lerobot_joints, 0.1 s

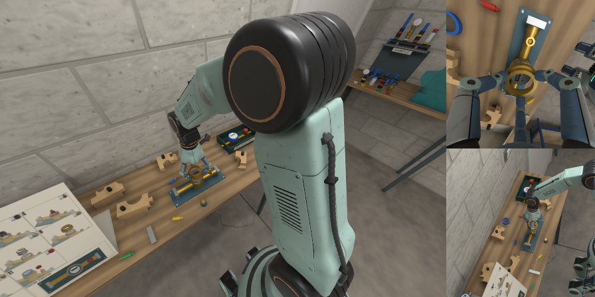R joints -4 13 113 -1 45 -162, 419 33 120, 1 0 -100, -98 22 -1, 49, tips 0 -32 146, 29 17 146, -28 16 146. Torso joints 266. Base. Camera 38 164 655, 56 -40 -73, -58 -81 0
{"j1.pos": -4.5, "j2.pos": 13.0, "j3.pos": 112.7, "j4.pos": -1.1, "j5.pos": 45.4, "j6.pos": -162.2, "grip.pos": 35, "thumb_x.pos": 0.0, "thumb_y.pos": -32.0, "thumb_z.pos": 146.0, "index_x.pos": 29.1, "index_y.pos": 16.9, "index_z.pos": 145.9, "middle_x.pos": -28.2, "middle_y.pos": 16.2, "middle_z.pos": 145.9, "t1.pos": 265.9, "forward.pos": 0.0, "left.pos": 0.0, "turn_left.pos": 0.0}

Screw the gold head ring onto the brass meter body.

{"j1.pos": -4.6, "j2.pos": 14.2, "j3.pos": 113.1, "j4.pos": -1.2, "j5.pos": 43.8, "j6.pos": -162.0, "grip.pos": 25, "thumb_x.pos": 0.0, "thumb_y.pos": -9.5, "thumb_z.pos": 137.4, "index_x.pos": 0.6, "index_y.pos": 0.8, "index_z.pos": 132.0, "middle_x.pos": 0.6, "middle_y.pos": -0.8, "middle_z.pos": 131.3, "t1.pos": 265.9, "forward.pos": 0.1, "left.pos": 0.0, "turn_left.pos": 0.0}
